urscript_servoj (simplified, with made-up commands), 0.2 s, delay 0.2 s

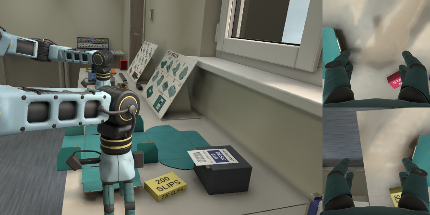R joints 85 64 -96 98 83 -82 -55, 481 -335 33, 1 -7 -100, -2 100 -7, 112, tips 19 -65 131, 19 64 131, -19 64 131, -19 -64 131. L joints 60 62 -65 101 73 -93 -53, 471 324 33, 0 7 -100, -2 100 7, 112, tips 19 64 131, 19 -64 131, -19 -64 131, -19 64 131. Torso joints 553. Base. Camera 447 -764 397, 25 92 -31, 97 -24 6
right: servoj([1.4902, 1.1117, -1.6725, 1.7177, 1.4472, -1.4380, -0.9638])
right: rq_move(0)
right: set_thumb([0.019, -0.065, 0.131])
right: set_index([0.019, 0.064, 0.131])
right: set_middle([-0.019, 0.064, 0.131])
right: set_ring([-0.019, -0.064, 0.131])
left: servoj([1.0555, 1.0837, -1.1409, 1.7674, 1.2788, -1.6239, -0.9211])
left: rq_move(0)
left: set_thumb([0.019, 0.064, 0.131])
left: set_index([0.019, -0.064, 0.131])
left: set_middle([-0.019, -0.064, 0.131])
left: set_ring([-0.019, 0.064, 0.131])
set_torso([0.553])
set_base([0.000, 0.000, 0.0000])

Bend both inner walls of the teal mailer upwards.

right: servoj([1.6146, 1.0656, -1.7266, 1.7604, 1.4726, -1.5252, -0.8762])
right: set_index([0.019, 0.065, 0.131])
left: servoj([1.1527, 1.0322, -1.1622, 1.8046, 1.2807, -1.7450, -0.8438])
left: set_thumb([0.019, 0.065, 0.131])
left: set_middle([-0.019, -0.064, 0.130])
left: set_ring([-0.019, 0.065, 0.131])
set_torso([0.550])
set_base([0.000, 0.000, -0.0001])
